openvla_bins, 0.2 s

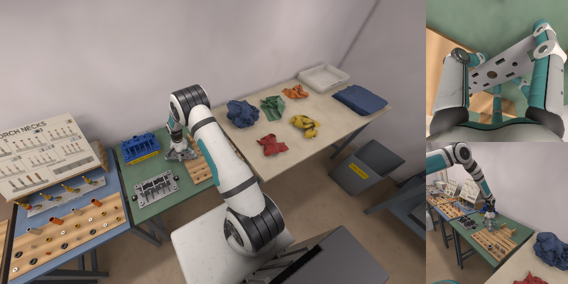R -199 79 1082, -1 62 78, -12 -78 62, 59, tips 0 -39 147, 90 -29 145, 21 31 146, -21 30 146, -92 -30 144. Base. Camera 1733, 0 -62 -79

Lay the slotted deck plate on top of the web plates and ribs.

127 124 122 128 128 128 72 128 128 128 127 128 128 129 127 128 127 127 129 129 128 128 128 128 128
